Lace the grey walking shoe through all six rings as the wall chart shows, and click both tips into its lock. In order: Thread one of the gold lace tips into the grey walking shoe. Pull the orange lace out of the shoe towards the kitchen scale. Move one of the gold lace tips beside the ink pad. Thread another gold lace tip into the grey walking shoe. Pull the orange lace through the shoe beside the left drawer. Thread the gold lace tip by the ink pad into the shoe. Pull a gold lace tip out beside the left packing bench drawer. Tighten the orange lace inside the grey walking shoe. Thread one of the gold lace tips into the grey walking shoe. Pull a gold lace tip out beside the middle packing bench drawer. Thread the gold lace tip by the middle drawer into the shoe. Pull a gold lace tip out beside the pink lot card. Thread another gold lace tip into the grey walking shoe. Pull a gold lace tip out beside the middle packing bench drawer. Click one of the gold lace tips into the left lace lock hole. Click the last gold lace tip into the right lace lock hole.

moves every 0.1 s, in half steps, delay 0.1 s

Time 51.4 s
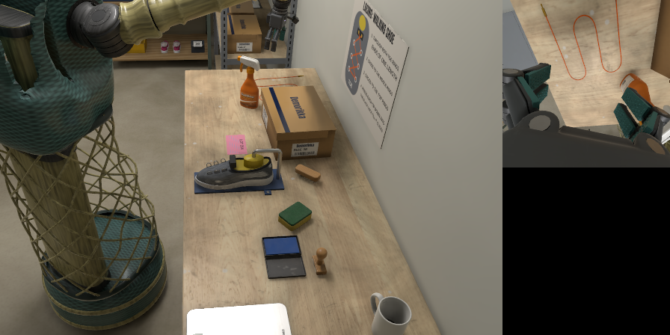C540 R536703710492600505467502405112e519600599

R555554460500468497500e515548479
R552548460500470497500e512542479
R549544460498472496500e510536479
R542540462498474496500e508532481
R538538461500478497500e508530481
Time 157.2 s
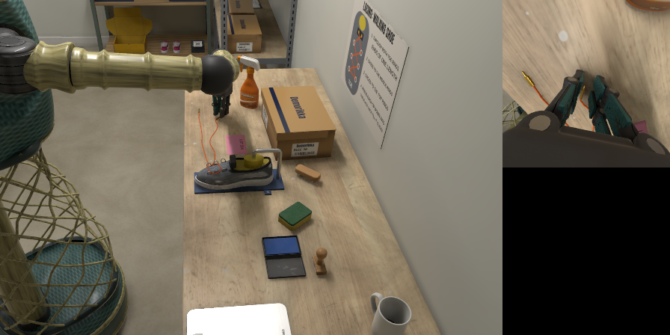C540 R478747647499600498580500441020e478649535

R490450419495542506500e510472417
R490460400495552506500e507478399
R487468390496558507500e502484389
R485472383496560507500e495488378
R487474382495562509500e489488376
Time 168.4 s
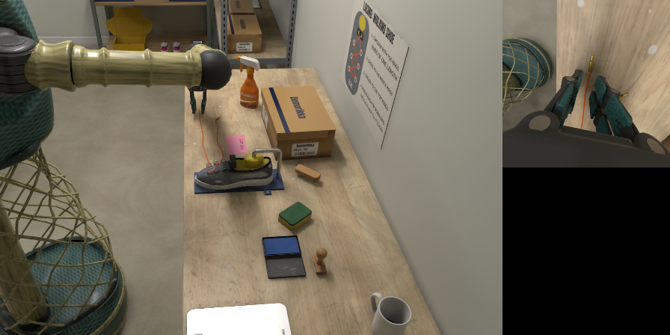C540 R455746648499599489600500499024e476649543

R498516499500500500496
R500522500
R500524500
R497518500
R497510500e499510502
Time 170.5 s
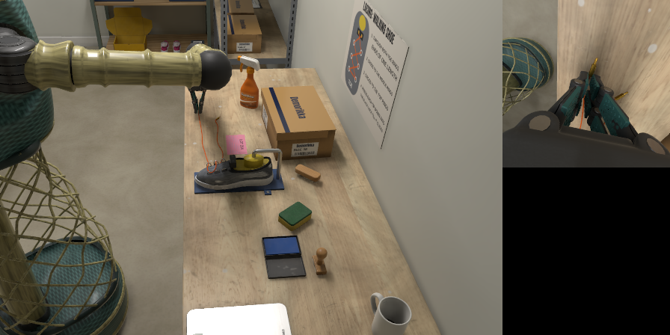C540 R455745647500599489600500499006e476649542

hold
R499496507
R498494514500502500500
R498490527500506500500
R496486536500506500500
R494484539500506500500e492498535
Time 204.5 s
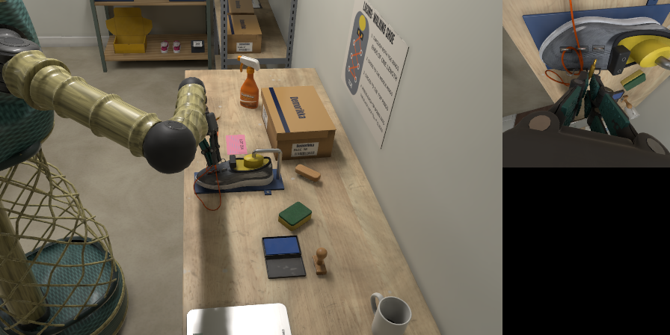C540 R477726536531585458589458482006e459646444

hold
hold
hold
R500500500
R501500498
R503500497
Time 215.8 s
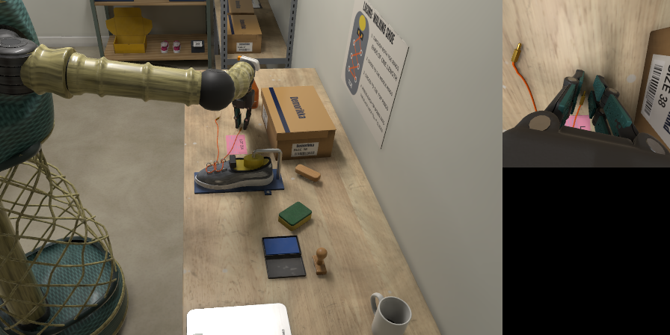C540 R501752630499600499597500474020e479653521

R486386504494504500503e505452488
R474378507494510500500e503446490
R455398510493514502500e503450503
R432434513495520503500e502466507
R415480517496526502500e500492516
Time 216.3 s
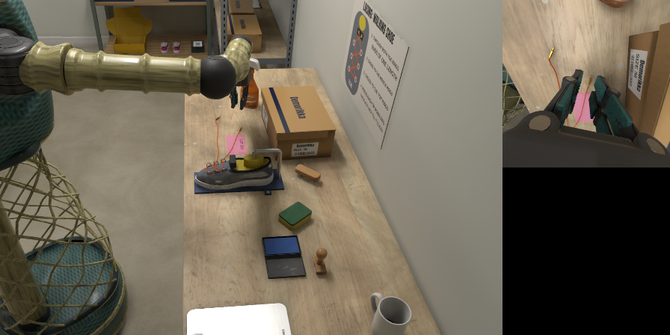C540 R495726632499600496595500468023e480641518

R409520518496528502500e499510520
R418556517495524503500e497526531
R434582513493520505500e496542533
R458582509495514503500e495540527
R479580503496506502500e495540522
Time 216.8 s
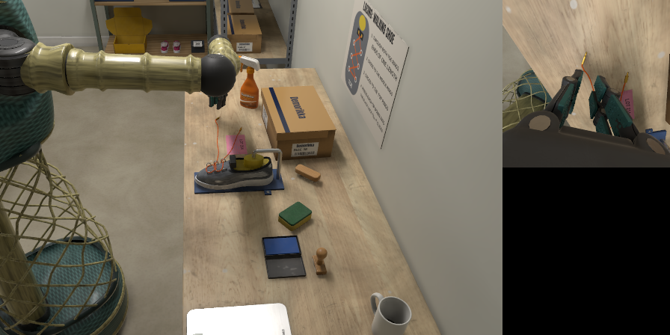C540 R474734636496600493585500448023e479644525

R490554502499502502500
R494526500
hold
hold
hold
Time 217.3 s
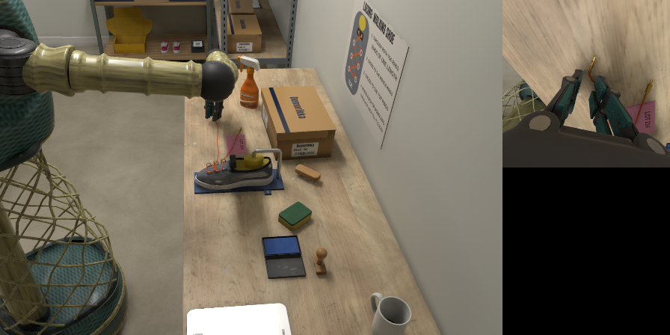C540 R471746637494599491584500445023e478650528

hold
R500506500
R499514502499502502497
R497522500
R497524500500500500500
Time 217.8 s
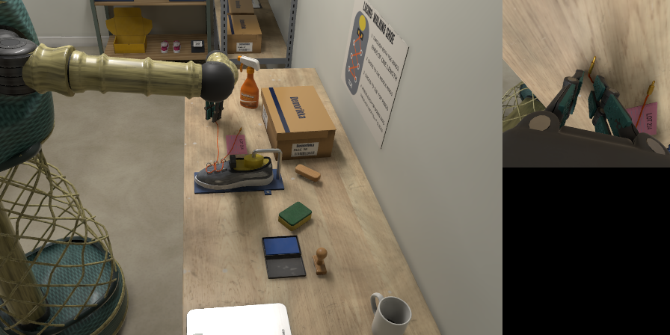C540 R471748637493599490583500444020e478651529

R499518502
R499510502
hold
hold
hold
R500504500500500500490
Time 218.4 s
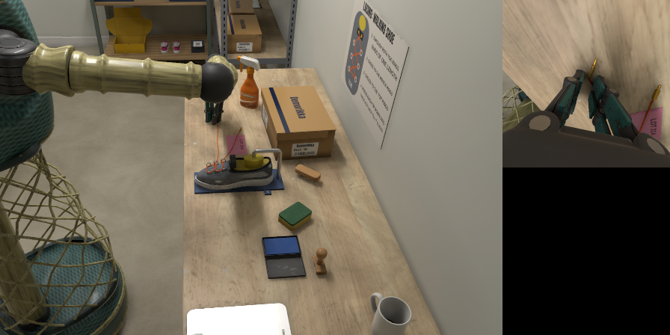C540 R471751637494599491583500445020e478652530

R500504500500500500490
R500504500499500502491
R500502500499500502495e499510502
R498502499500500500495
hold
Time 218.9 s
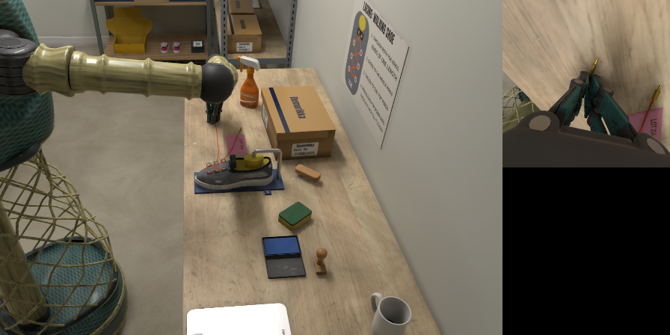C540 R471751637494599491583500445005e478653530

R500496500
R499484502
R499474502
R500468500
R500476500
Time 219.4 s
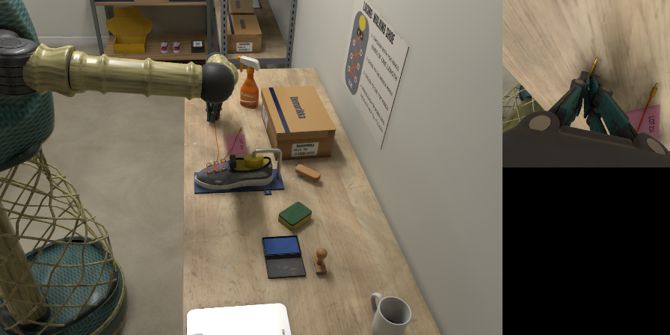C540 R471749637494599491583500445004e478651529

R499488502
hold
hold
hold
R501490493500514500500e501502483
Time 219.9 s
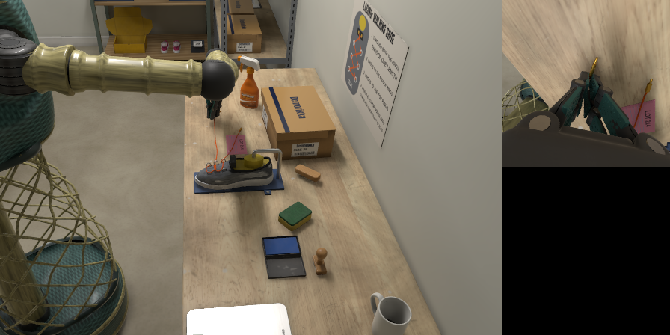C540 R471745637494599491583500445004e479650528

R501478483501530498500e503498471
R504468470501552498500e504488454
R506462461503570497500e504484439
R509468458501580496500e503486434
R509476455500582497500e500490440
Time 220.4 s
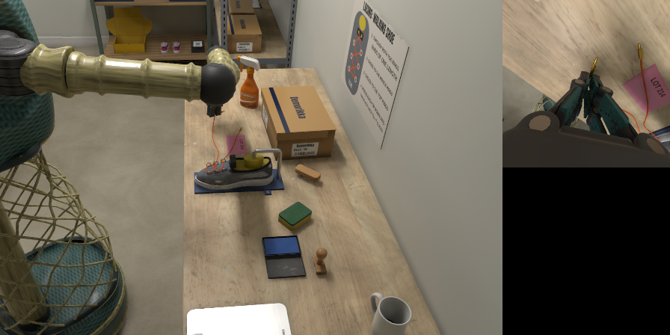C540 R472738629493600496551500414004e479648519

R510482448500580497500e498492431
R510486435501580498500e496490418
R511488418500578500500e491490401
R513486401500576503500e483496389
R510486391502572504500e475496377
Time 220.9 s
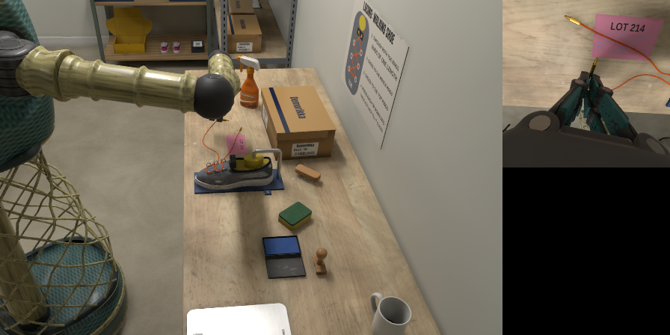C540 R475734611493600502479501402004e479645498

R507486386502568504500e468492374
R498484387504556508500
R493474390507546511500
R483470389508538512500
R479468394511530512500
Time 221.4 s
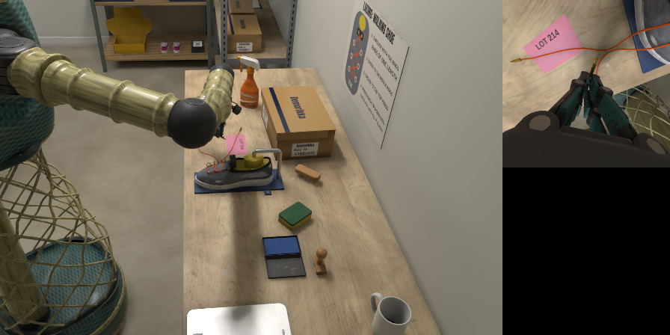C540 R476729581490599511431501428004e469642462

R483472399518526507500
R491480411521526500500
R500490422523526491500
R510500432528528482500
R516506440531528476500
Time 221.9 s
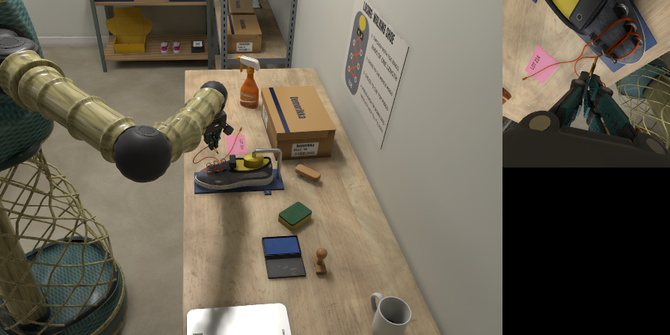C540 R474724556496595532415514450004e447639428

R515506448531526476500
R512504461523520482500
R508504478515512489500
R506502492506506492500
hold
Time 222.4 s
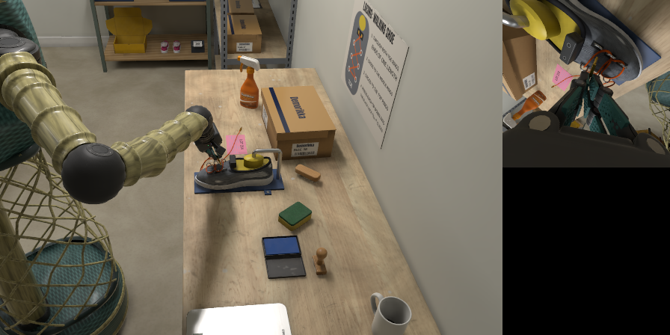C540 R477725545518585550411536471004e428637410

hold
R497498500500500500500
R499500502
R503504503
R506510502
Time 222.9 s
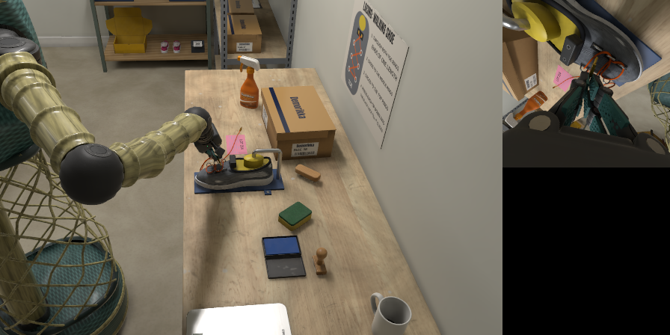C540 R477725545519584550411537472004e427637410

R507514498498500499500
R508514494
R510512488
R510510482
R507510482
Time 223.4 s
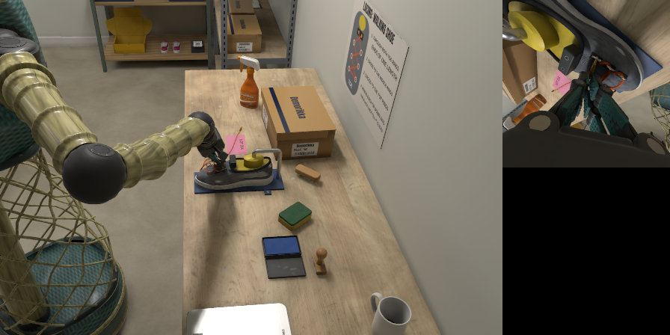C540 R480729543520585550412537472004e428637410

R506508487
R505506491
R504502495
hold
R500500500
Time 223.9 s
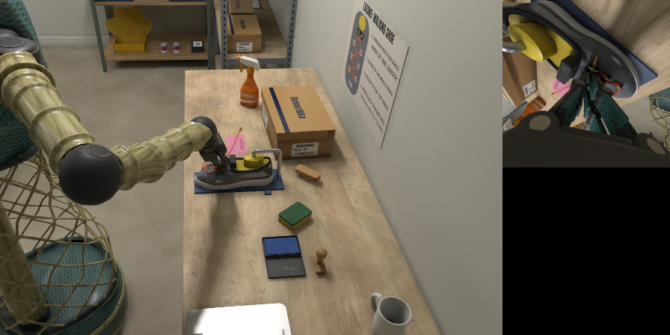C540 R482730540520585550412537472004e426637409

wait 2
R497500500500500500507
hold
R500500500
hold
R500496500
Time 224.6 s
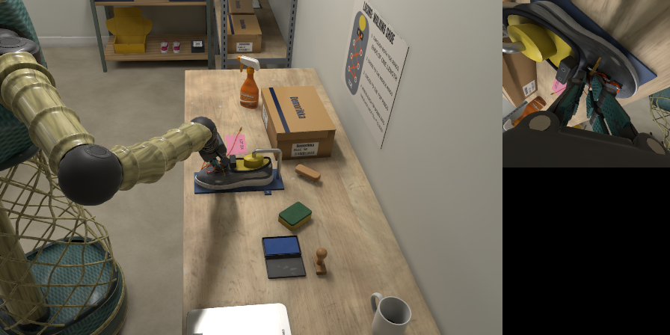C540 R481731540520585550412537472013e426637409

R497488495
R493478489
R492472488
R494476485502502501500
R499492476502512507500
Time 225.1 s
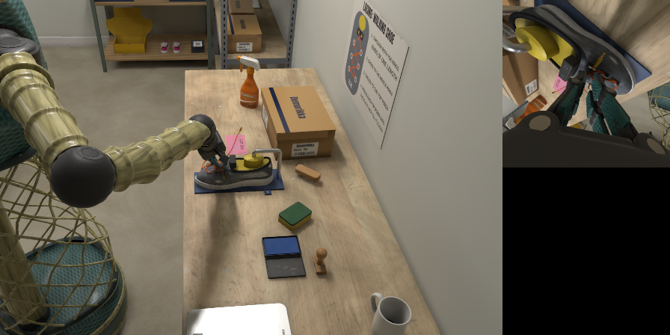C540 R481727538520585550412537472013e423637407

R507508467505522512509
R513522456506524515500
R519528453505522512516
R517524464
R512518479
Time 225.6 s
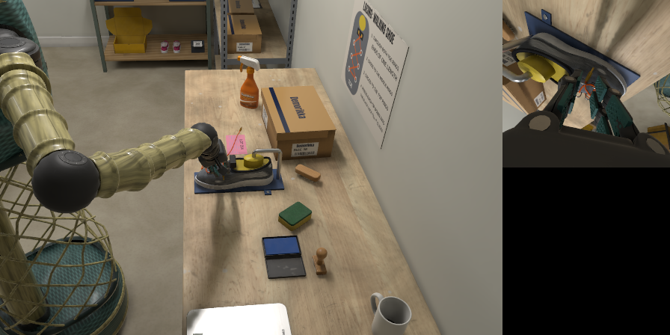C540 R483730528520584550405529489032e417636403

R506508490
hold
Re506494502
hold
hold
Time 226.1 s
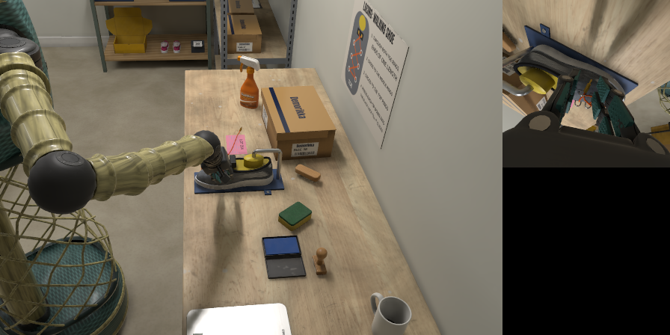C540 R485732525520584550405529490032e416636402

R499504504500500500496
R498508506500500500486
R498514506
R498518509
R499518510
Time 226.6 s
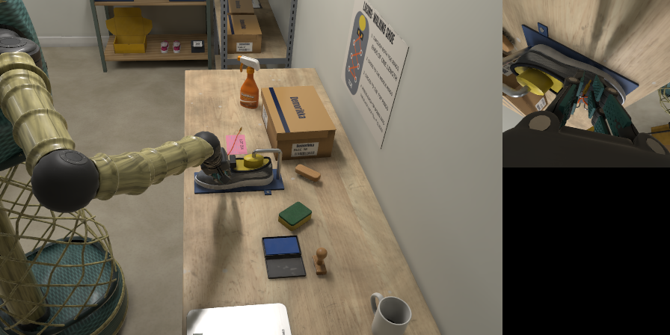C540 R485734526520584550405528490018e417636403

R499514510
R502508507
R502504504
hold
hold
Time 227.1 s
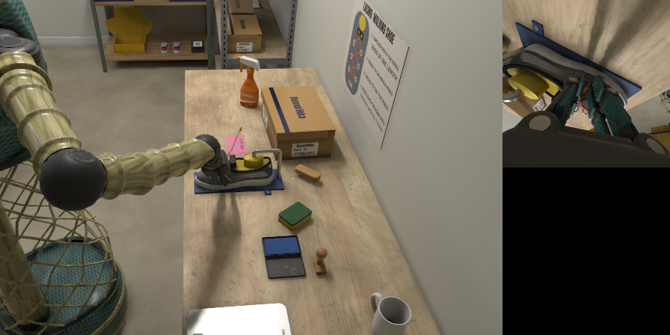C540 R485737527520584550405528490018e420636405

R500504503499502502482
hold
hold
R499502504498500499500
hold
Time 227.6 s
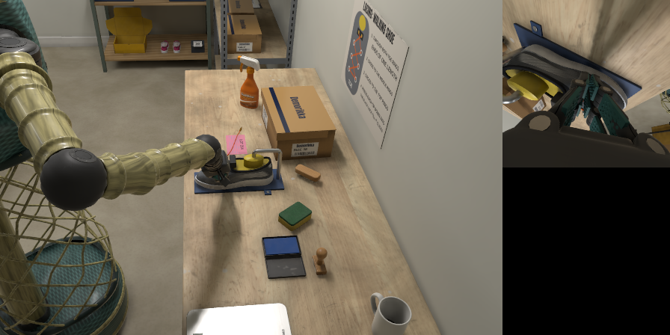C540 R485737527519584550404527491004e420636405

hold
hold
R501502498
R502502488
R503500469495500503500
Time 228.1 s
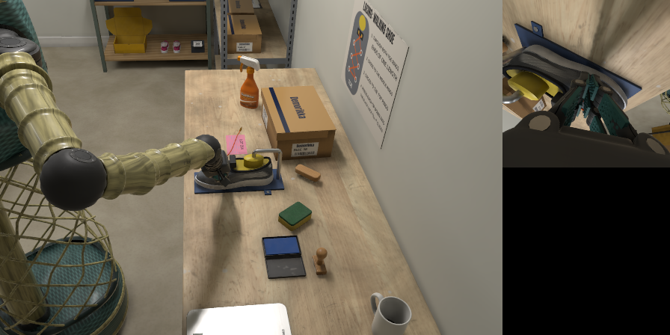C540 R485737527520585550404528491004e420636405

R505492450488498508500
R507478433477498515500
R510468420466498519500
R510464410462498520500
R509462408464496522500
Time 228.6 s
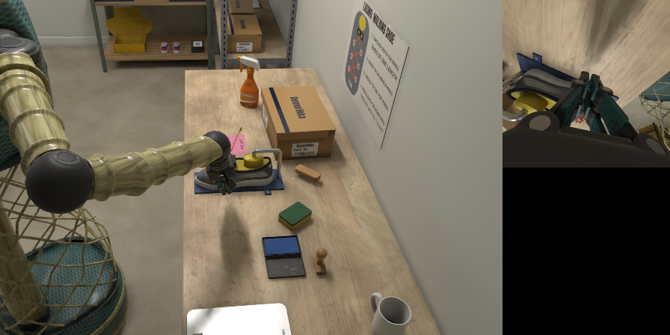C540 R487733510509594533402515485004e415635402

R510460404467498517500e488482495
R509460398473498511500
R509460393478500505500
R506456393483500501500
R506460396487500500500
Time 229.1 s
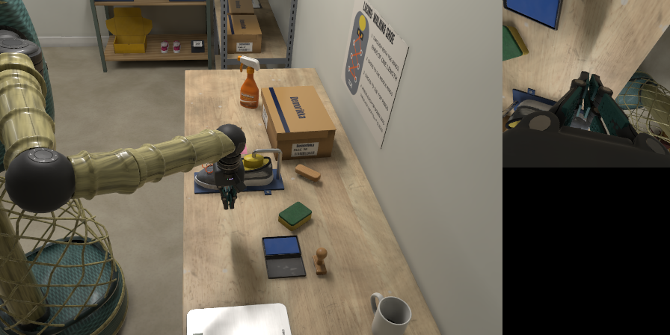C540 R490722482499600509402501482004e408632398

R507464404488500498500
R504472430490500499500
R502480457493500499500
R498490480
hold
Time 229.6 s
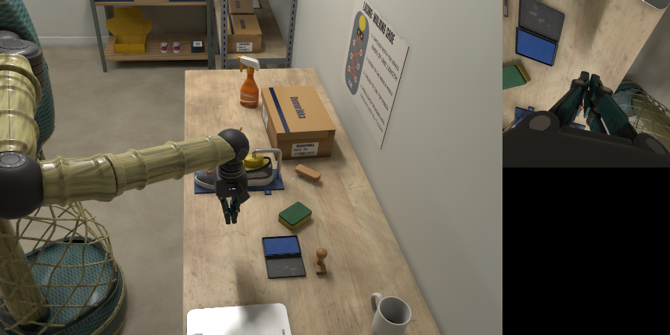C540 R492715462500600502402500482004e397629393

R496496505
hold
hold
hold
R494496508
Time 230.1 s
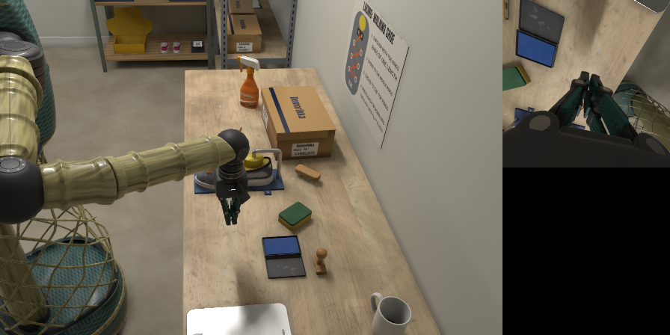C540 R492715462500600501402500482004e397629393

R492496509
hold
R495498506
hold
hold
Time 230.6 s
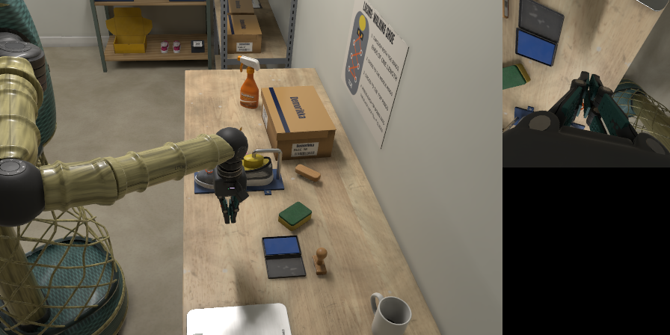C540 R491715463500600501402500482004e396629393

R499498492
R501494477
R502490460
R503488450
R503490456
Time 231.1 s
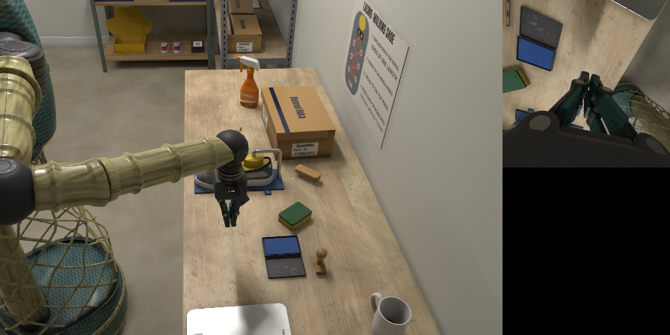C540 R491713456500600501402500482004e393628392

R502496470
R500500487
R501500496
hold
R500502500
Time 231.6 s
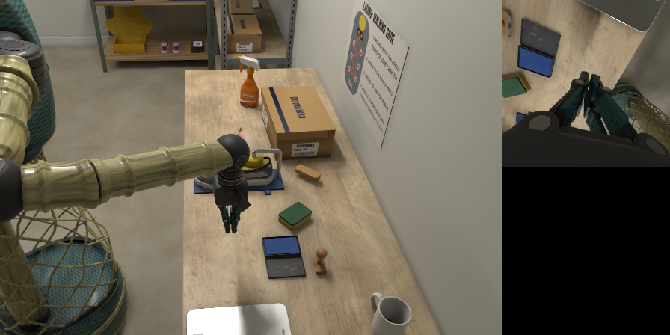C540 R492711451500600501402500482004e390628391

hold
R500508500
R499518507
R497552529
R495586550
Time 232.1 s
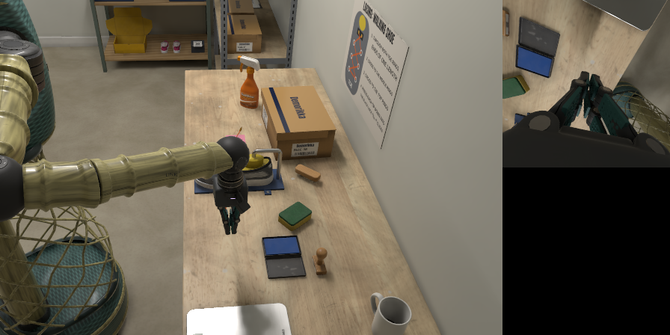C540 R492715452500600501402500483004e391628391

R495602553
R497604541
R497600513498498499500
R499592489500496497500
R501570477501496498500
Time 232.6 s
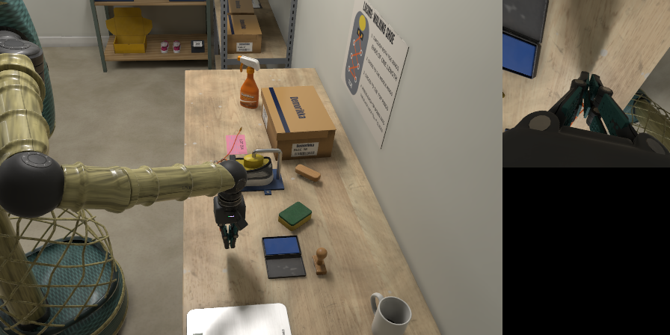C540 R491742461499600500402499481004e404631396

R501546477501496498500
R500524484500496500500
R498510493
R497504497
hold
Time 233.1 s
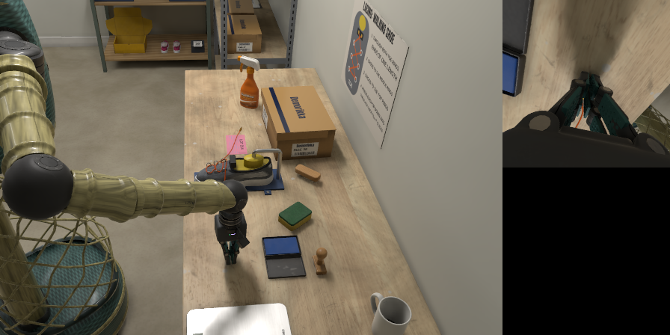C540 R492751456500600501402500478004e407632397

hold
R497502500500500500514
hold
hold
hold
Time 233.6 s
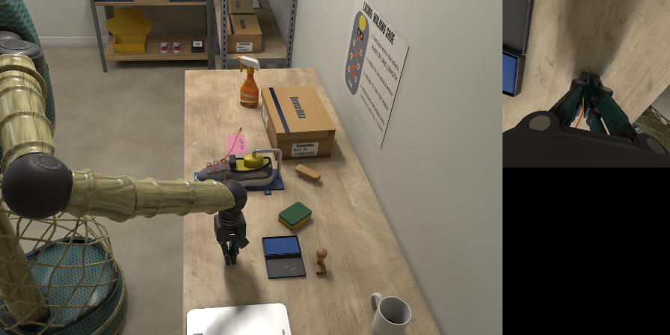C540 R492751456500600501402500478004e406631397

hold
hold
hold
hold
R498494506
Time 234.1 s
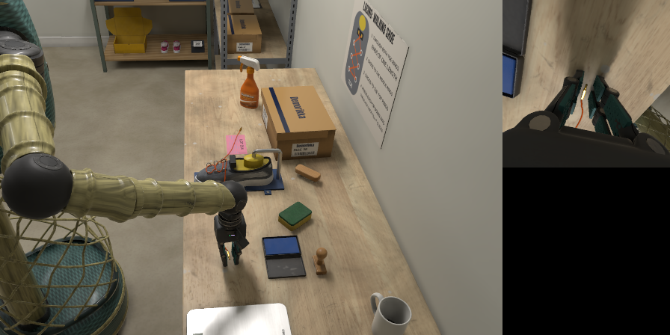C540 R492752456500600501402500478020e406632397

R497486510504500501500
R495480519509500502504
R490474534512500502500
R488476539512500502500
R489482535509500502500
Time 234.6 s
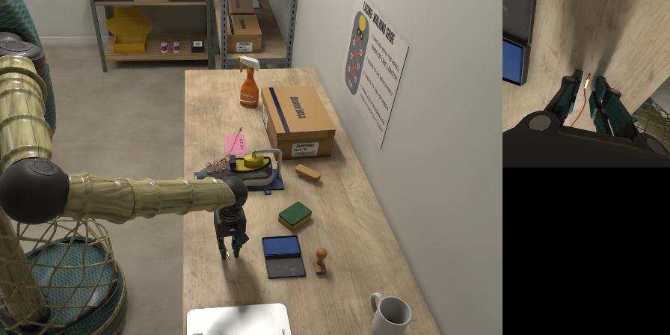C540 R491747461499600508402500478024e404632396

R492490525
R494496513
hold
hold
hold
hold
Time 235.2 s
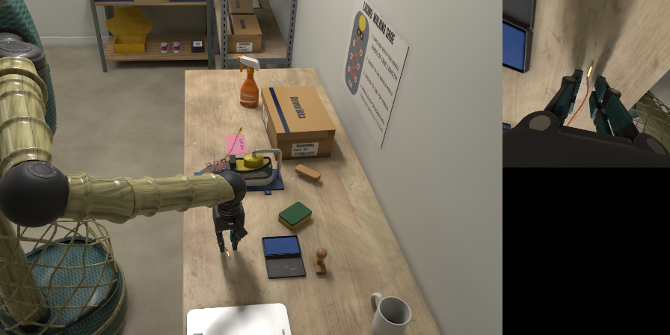C540 R490745464498599511402500478024e404632396

hold
R500504500
R501504498
hold
hold
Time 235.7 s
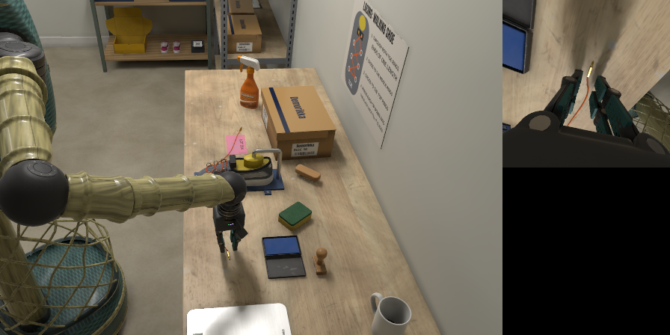C540 R490746464498599511402500478024e404632396

R499504502500500500497
R499510502500500500497
R500516503
R499522504
R497526503
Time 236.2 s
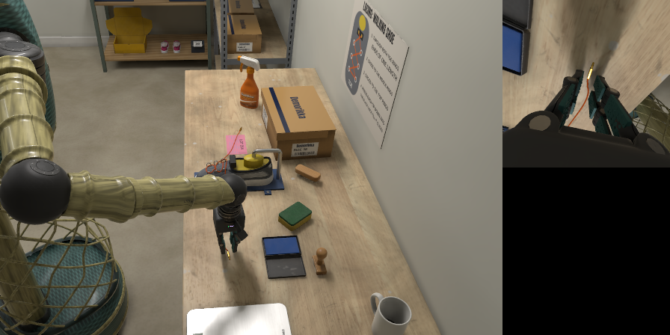C540 R490748464498599511402500478021e405632397

R499520502500498500500
R500512500
hold
hold
R499504502500500500479
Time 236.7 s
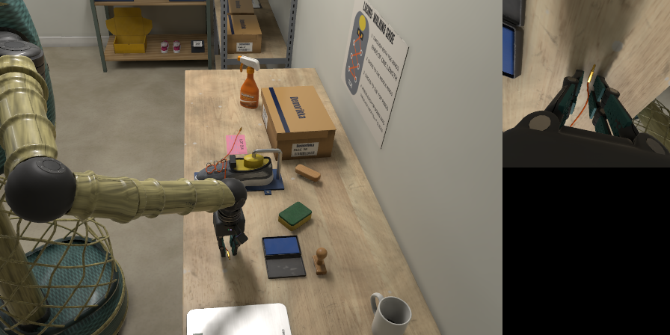C540 R490751464498599511403500477021e407633398

hold
hold
R500502500
R500500500
R500490500
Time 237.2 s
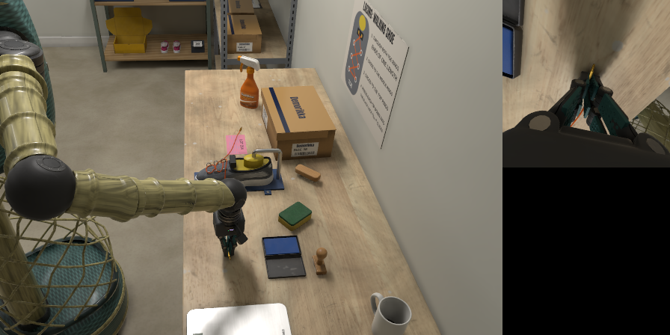C540 R490752464498599511403500477004e407633398

R499478502
R499472502
R497472500
R497482503
hold
